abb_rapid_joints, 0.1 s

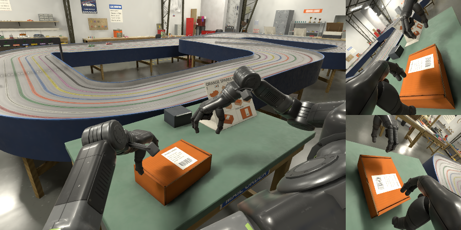R joints 60 31 -47 114 59 -83 16, 461 -49 173, 3 5 -100, 67 74 5, 59, tips 15 10 124, 24 84 125, 6 84 125, -10 40 66, -21 39 60. L joints 45 60 -39 110 93 -54 -25, 471 198 146, 14 -25 -96, -51 81 -29, 67, tips 14 -2 124, 24 -84 125, 6 -84 126, -10 -40 66, -22 -39 59. Torso joints 277. Base. Camera 10 457 534, 72 -55 -42, -61 -80 1
T_ROB_R: MoveAbsJ [59.8,30.8,-46.8,113.7,59.2,-83.2,16.0], vmax, fine, tool0;
T_ROB_R: g_MoveTo 59.2;
T_ROB_R: Set_thumb [14.8,9.7,124.2];
T_ROB_R: Set_index [23.6,83.6,125.0];
T_ROB_R: Set_middle [6.2,84.2,125.3];
T_ROB_R: Set_ring [-9.6,40.1,66.0];
T_ROB_R: Set_little [-21.5,38.8,59.5];
T_ROB_L: MoveAbsJ [45.1,60.1,-38.6,109.6,92.8,-54.0,-25.3], vmax, fine, tool0;
T_ROB_L: g_MoveTo 67.3;
T_ROB_L: Set_thumb [13.9,-1.6,124.1];
T_ROB_L: Set_index [23.6,-84.1,125.3];
T_ROB_L: Set_middle [6.2,-83.6,125.5];
T_ROB_L: Set_ring [-9.9,-40.2,65.8];
T_ROB_L: Set_little [-21.6,-39.2,59.2];
Set_torso [276.9];
Set_base [0.0,0.0,0.0];

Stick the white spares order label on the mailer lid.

T_ROB_R: MoveAbsJ [55.7,38.3,-41.4,109.3,71.0,-74.7,-3.9], vmax, fine, tool0;
T_ROB_R: g_MoveTo 59.7;
T_ROB_R: Set_thumb [15.0,9.3,124.3];
T_ROB_R: Set_index [23.6,83.8,125.0];
T_ROB_R: Set_middle [6.2,84.4,125.4];
T_ROB_R: Set_ring [-9.6,40.2,65.5];
T_ROB_R: Set_little [-20.7,39.3,59.7];
T_ROB_L: MoveAbsJ [44.1,69.4,-37.5,114.1,92.9,-53.3,-18.7], vmax, fine, tool0;
T_ROB_L: g_MoveTo 60.7;
T_ROB_L: Set_thumb [15.2,-8.9,124.6];
T_ROB_L: Set_index [23.5,-84.1,125.1];
T_ROB_L: Set_middle [6.2,-83.8,125.5];
T_ROB_L: Set_ring [-9.9,-40.2,65.6];
T_ROB_L: Set_little [-21.1,-39.2,59.1];
Set_base [-0.1,0.0,0.0];
